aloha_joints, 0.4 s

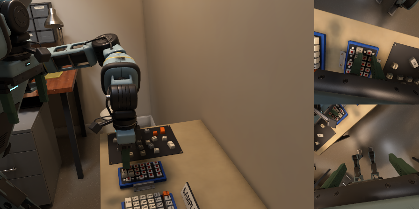R joints 151 32 -81 118 -56 99 -89, 351 -101 282, 0 0 -100, 0 -100 0, 110. L joints 131 14 -107 85 -75 76 -89, 525 28 49, -7 -4 -100, -41 91 -1, 23. Torso joints 348. Base. Camera 802 -652 546, -22 89 -40, 98 21 -6
[2.279, 0.242, -1.864, 1.478, -1.300, 1.325, -1.553, 0.20, 2.629, 0.557, -1.412, 2.064, -0.977, 1.721, -1.553, 1.00, 0.348, 0.000, 0.000, 0.000]

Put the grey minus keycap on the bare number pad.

[2.306, 0.503, -1.900, 1.668, -1.322, 1.310, -1.550, 0.20, 2.622, 0.558, -1.417, 2.069, -0.982, 1.715, -1.552, 1.00, 0.351, 0.000, 0.000, 0.000]
